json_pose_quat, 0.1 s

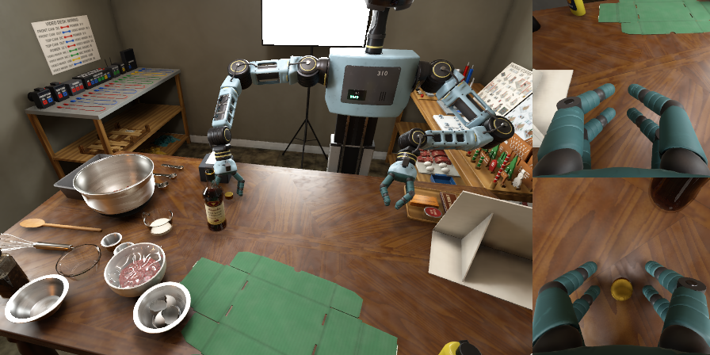R 445 -478 914, 36 21 -91, 51 -86 0, 60, tips 19 -38 131, 19 38 131, -19 38 131, -19 -38 131. L 496 84 1000, 73 -23 -64, -31 -95 0, 16, tips 18 16 131, 19 -16 131, -19 -16 131, -19 16 131. Base. Camera 1268 -166 1581, -81 -17 -56, -20 98 -1
{"right": {"position": [0.445, -0.478, 0.914], "rotation": [0.055, -0.942, -0.257, -0.208], "gripper": 0.060, "thumb": [0.019, -0.038, 0.131], "index": [0.019, 0.038, 0.131], "middle": [-0.019, 0.038, 0.131], "ring": [-0.019, -0.038, 0.131]}, "left": {"position": [0.496, 0.084, 1.000], "rotation": [0.065, 0.895, -0.141, 0.418], "gripper": 0.016, "thumb": [0.018, 0.016, 0.131], "index": [0.019, -0.016, 0.131], "middle": [-0.019, -0.016, 0.131], "ring": [-0.019, 0.016, 0.131]}, "base": [0.000, 0.000, 0.000]}

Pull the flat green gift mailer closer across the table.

{"right": {"position": [0.446, -0.478, 0.935], "ring": [-0.019, -0.039, 0.131]}, "left": {"rotation": [0.065, 0.895, -0.140, 0.418], "thumb": [0.019, 0.016, 0.131]}}
